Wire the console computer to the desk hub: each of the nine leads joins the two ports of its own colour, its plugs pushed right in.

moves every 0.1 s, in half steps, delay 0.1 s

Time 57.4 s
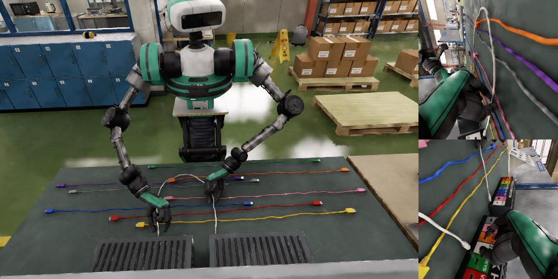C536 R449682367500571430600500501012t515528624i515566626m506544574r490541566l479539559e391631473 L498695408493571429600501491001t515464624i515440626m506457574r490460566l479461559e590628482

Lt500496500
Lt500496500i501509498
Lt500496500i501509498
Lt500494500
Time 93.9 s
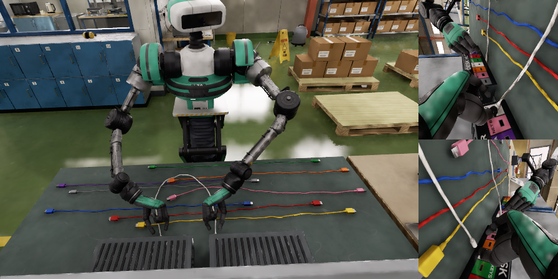C536 R448686369519570432596500527017t515524624i515570626m506544574r490540566l478539559e394632471 L498681368501571429600500501011t516472624i515435625m507457574r490460566l479461560e575611455

R504530483501508502500
R506534485500508500500
R504532489
R502526496500502500500
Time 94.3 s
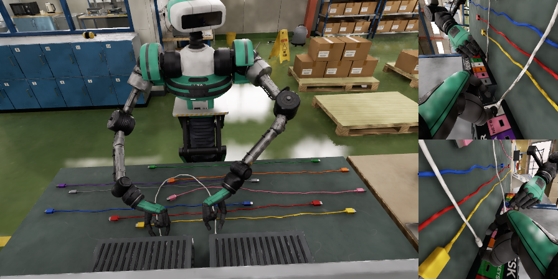C536 R448691366516571431597500523017t515524624i515570626m506544574r490540566l478539559e398634469 L498682368501571429600500501011t516472624i515435625m507457574r490460566l479461560e575611455

R500520500500502500500
hold
hold
Rt501500500
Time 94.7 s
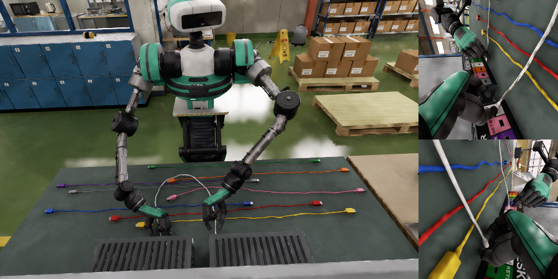C536 R448695366516570431598500522017t514525624i515570626m506544574r490540566l478539559e400635469 L498681368501571429600500501011t516472624i515435625m507457574r490460566l479461560e575611455

R500504500
Rt501502500i500496500
R500502500500496500500t501504500i500494500
R500500500500494500500
R499504498t501505500i501493499
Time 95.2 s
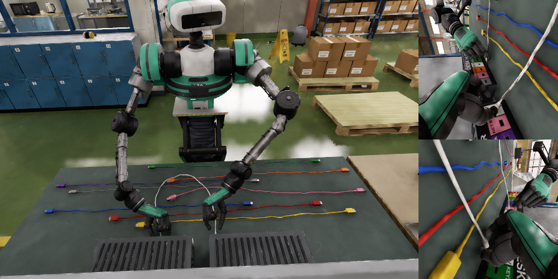C536 R449695366517570431597500524014t514526624i515567626m506544574r490540566l478539559e401635468 L498681368501571429600500501011t516472624i515435625m507457574r490460566l479461560e575611455

R497506500t501504500i501492499
R498506501501500502500t501504500
Rt501504500
Rt501504500i501493500
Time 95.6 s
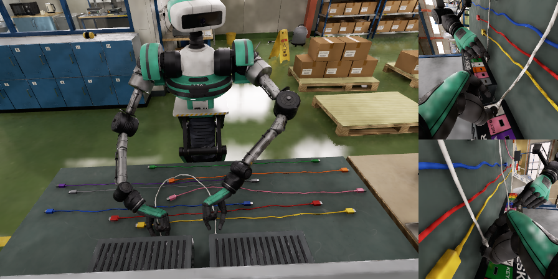C536 R449695366518570431597500525008t514530624i515563626m506544574r490540566l478539559e401635468 L498681368501571429600500501011t516472624i515435625m507457574r490460566l479461560e575611455

Rt501504500
Rt500504500i501492499
Rt500504500i501490499
Rt500501500
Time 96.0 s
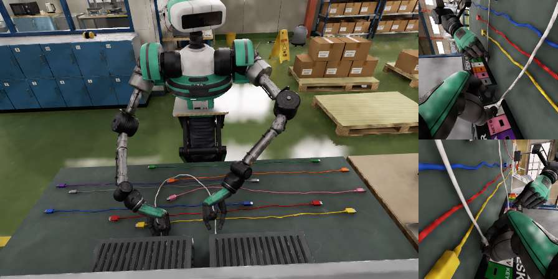C536 R449695366518570431597500525002t515535624i515560627m506544574r490540566l478539559e401635468 L498681368501571429600500501011t516472624i515435625m507457574r490460566l479461560e575611455

Rt501506498i502489496m500500499r500500499
Rt502512496i503483494m500500497r500500497l501500497
Rt502517494i503480492
Rm500500497r500500497
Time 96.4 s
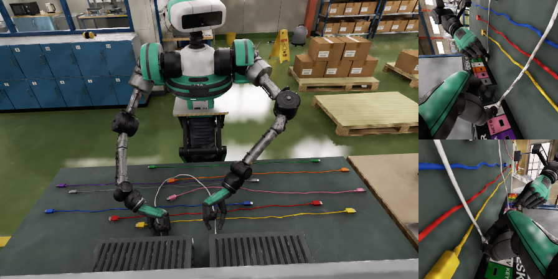C536 R449695366518570431597499525000t515536624i516558627m506544572r490540564l479539558e401635468 L498681368501571429600500501011t516472624i515435625m507457574r490460566l479461560e575611455

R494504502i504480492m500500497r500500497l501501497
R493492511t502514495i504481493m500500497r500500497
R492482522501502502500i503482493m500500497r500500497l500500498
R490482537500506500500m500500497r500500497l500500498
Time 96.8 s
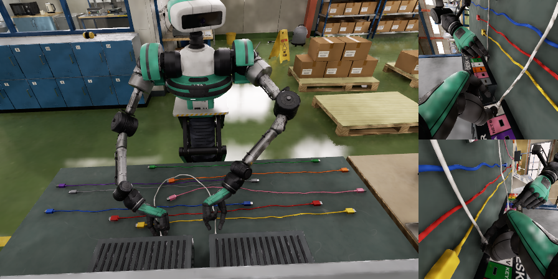C536 R448694367517571431597500525000t515536624i518557627m506544569r490540561l479540555e400635469 L498682368501571429600500501011t516472624i515435625m507457574r490460566l479461560e575611455

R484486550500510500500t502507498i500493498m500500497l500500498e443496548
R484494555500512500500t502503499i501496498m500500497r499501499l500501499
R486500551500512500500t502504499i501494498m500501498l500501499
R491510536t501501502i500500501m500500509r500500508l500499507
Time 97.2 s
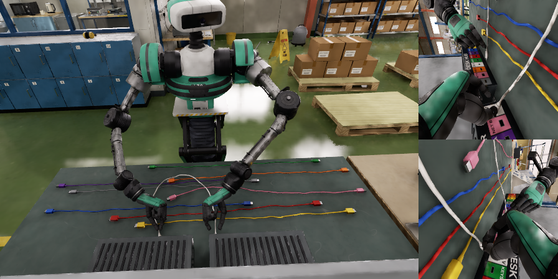C536 R445692376513571431598500518000t514540623i517551625m506544565r490540558l479540553e389634478 L498681368501571429600500500011t516472624i515435625m507457574r490460566l479461560e575611455

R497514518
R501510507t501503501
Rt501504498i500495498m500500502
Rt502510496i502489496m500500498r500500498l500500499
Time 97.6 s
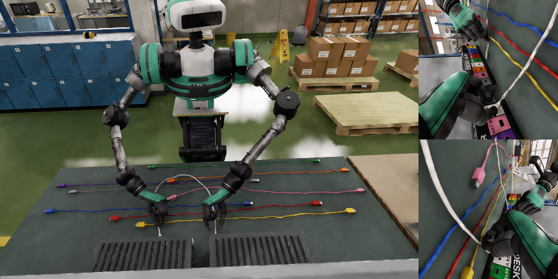C536 R444694381511571430599500515000t514540625i517552626m506544574r490540566l479539559e386634483 L498681368501571429600500501011t516472624i515435625m507457574r490460566l479461560e575611455

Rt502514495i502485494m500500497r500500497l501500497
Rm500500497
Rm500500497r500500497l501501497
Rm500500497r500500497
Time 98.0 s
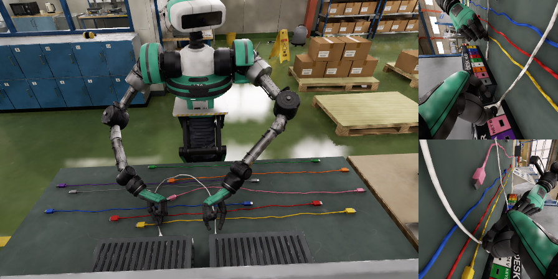C536 R444694381511571430599500515000t513541624i517550625m506544571r490540563l479539557e386634483 L498681368501571429600500501011t516472624i515435625m507457574r490460566l479461560e575611455

R500498500500498500500l500500498
R499498498500492500500t503507497i501493497m500500501r499500500l501500500
R497498497500488500500t502498499i499504500m500500504r499500503l500500502
R499498496500490500500t502492500i499511500m500500505r500500504l500500502
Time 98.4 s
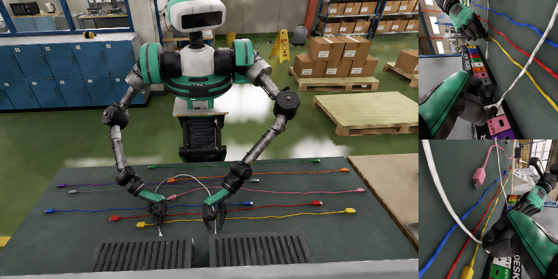C536 R444694381512571430598500518000t513541624i517550625m506544569r490540561l479540555e386634483 L498681368501571429600500501011t516472624i515435625m507457574r490460566l479461560e575611455

R500500497m500500504r500500504
R499504498r500500502l500500502
R499506498t500497500r500500502
R499506498t501497500l500500502
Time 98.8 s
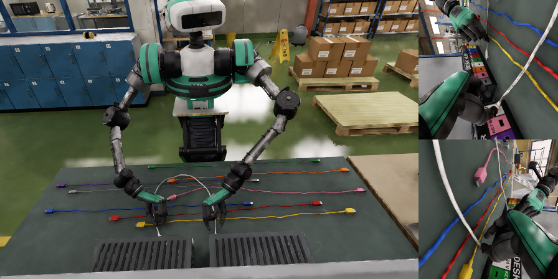C536 R444694381516571431598500522003t515534624i516560625m506544574r490540565l479539557e387635481 L498682368501571429600500501011t516472624i515435625m507457574r490460566l479461560e575611455

R500506500
R500506500t501498501
Rt501498501
hold
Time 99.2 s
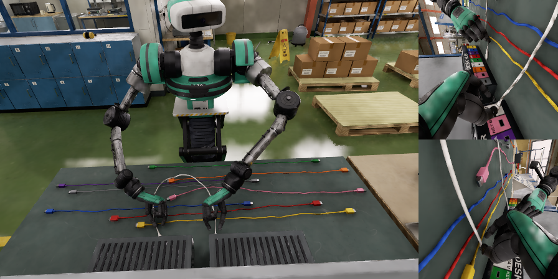C536 R444695380515571431598500522004t514533624i516561625m506544574r490540566l479539559e388635481 L498681368501571429600500501011t516472624i515435625m507457574r490460566l479461560e575611455

Rt502497501
hold
Rt502502501i500497501
Rt501504500i500496500
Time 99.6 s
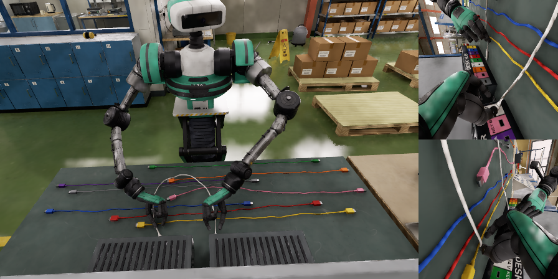C536 R444695380515571431598500522005t514533624i516561625m506544574r490540566l479539559e388635481 L498681368501571429600500501011t516472624i515435625m507457574r490460566l479461560e575611455

Rt501505500i500495500
Rt502506500i501494500
Rt502505500
Rt502505500i501493499
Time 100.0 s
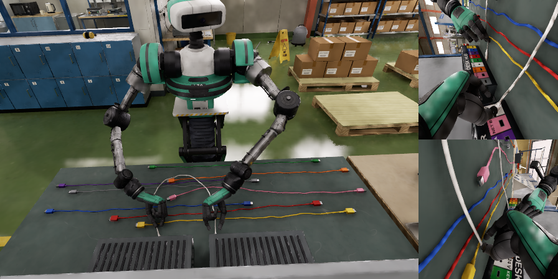C536 R444695380515571431598500522000t513537625i516556626m506544574r490540566l479539559e388635481 L498681368501571429600500500011t516472624i515435625m507457574r490460566l479461560e575611455

Rt502506500i501493498
Rt502506500i501494498
Rt502507500
Ri500499500
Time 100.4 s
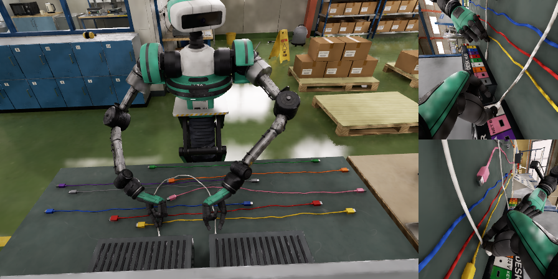C536 R444695380515571431598500522000t513540625i517551625m506544574r490540566l479539559e388635481 L498681368501571429600500501011t516472624i515435625m507457574r490460566l479461560e575611455

Rt503508497i501494498m500500499r500500499
Rt503514495i502487495m500500497r500500497l500500498
Rt504516494i503484494l501500497
Rt504515495m500500497r500500497
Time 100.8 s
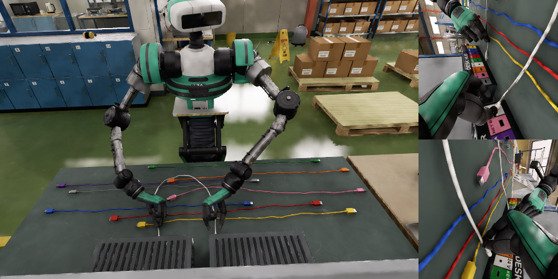C536 R444695380515571431598500522000t512542625i517551626m506544572r490540565l478540558e388635481 L498681368501571429600500501011t516472624i515435625m507457574r490460566l479461560e575611455

Rm500500497r500500497l501501498
R500506503m500500497r500500497l500500498
Rm500500497r500500497l500500498
Rm500500497r500500497l500500498
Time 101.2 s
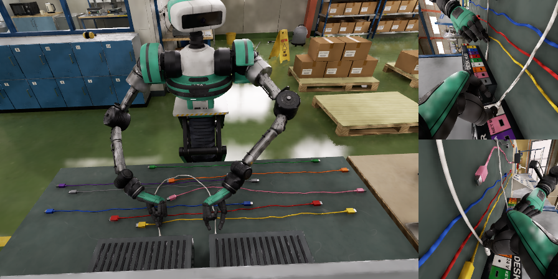C536 R444694380516570431598500522000t512543625i520550625m506544569r490540561l479540555e388635481 L498681368501571429600500501011t516472624i515435625m507457574r490460566l479461560e575611455

Rm500500497l500501498
Rt504511496i499489495m500500499l500500499
R498504501t503499499i498499499m500500503r500500502l500500502
R499494498t503486500i497513500m500500506r500500504l500499504
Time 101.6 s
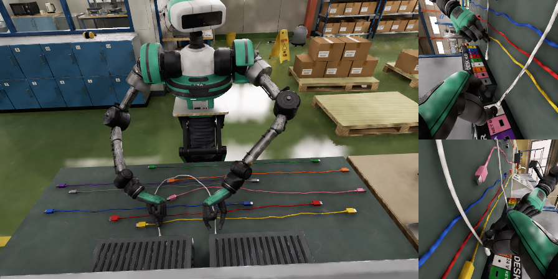C536 R444694380516570431598500522000t512543625i520550625m506544566r490540559l479540553e388635481 L498681368501571429600500501011t516472624i515435625m507457574r490460566l479461560e575611455

R500480494t503483499i498518500m500500506r500499504l500499503
R504470486500496500500t502484499i497516500m500500505r500500502l500500502
R508468475500490500500t500492500r500500502l500500502
R511472467500486500500i498503500
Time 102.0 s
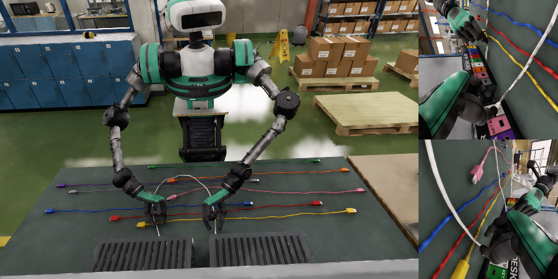C536 R445690378517571431597500524014t515526624i516567625m506544573r490539563l478540557e388633478 L498681368501571429600500501011t516472624i515435625m507457574r490460566l479461560e575611455

R513480468500486500500r500500502l500500502
R508486478
R502492490500496500500r500501502l501500501
hold
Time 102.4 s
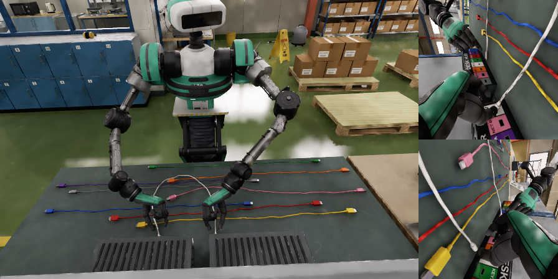C536 R447687373522571433595500531017t515525625i515568625m506544574r490539565l478540559e392632473 L498682368501571429600500501011t516472624i515435625m507457574r490460566l479461560e575611455

hold
hold
R500516487
R499530474
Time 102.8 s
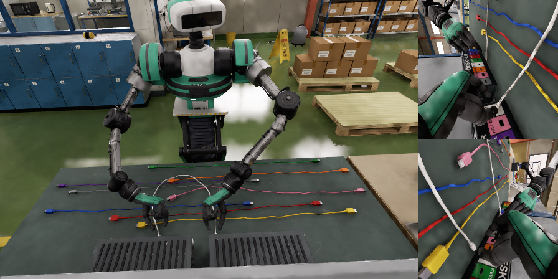C536 R447686372523571433595500532016t515525625i515568625m506544574r491540566l479539559e394632472 L498681368501571429600500501011t516472624i515435625m507457574r490460566l479461560e575611455

R501534473
R500530479
R501526489
R500520497
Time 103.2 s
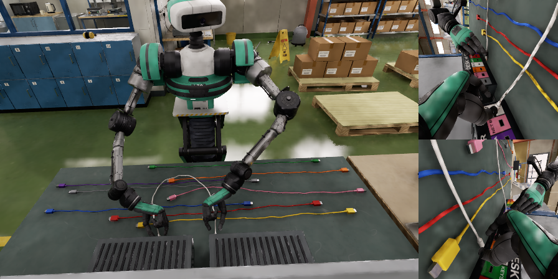C536 R447693367523571433595500532016t515525625i515568625m506544574r491540566l479539559e400633467 L498682368501571429600500501011t516472624i515435625m507457574r490460566l479461560e575611455

R500512503
R498506501
hold
Rt502500500
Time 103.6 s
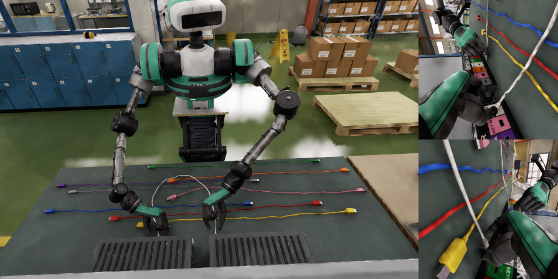C536 R447695367523571433595500532016t514525624i515569625m506544574r491540566l479539559e402633467 L498681368501571429600500501011t516472624i515435625m507457574r490460566l479461560e575611455

R500504500t502503500i500498500
R502502499t501505500i500495500
R503500497500498500500
R503504497t501505500i500495500
R502506499t501505500i501495500
Ri501495500
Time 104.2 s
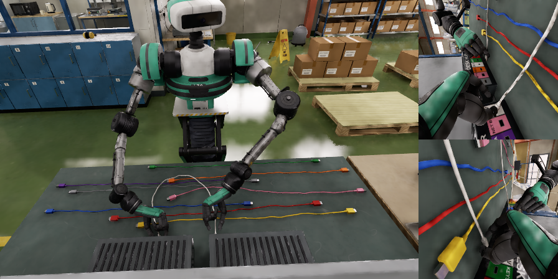C536 R447695366523570433594500533010t514529624i515564625m506544574r491540566l479539559e402633466 L498681368501571429600500501011t516472624i515435625m507457574r490460566l479461560e575611455

Rt501505500i501494500
Rt501505500i501493500
Rt501505500i501492500
Rt500505500i501491499
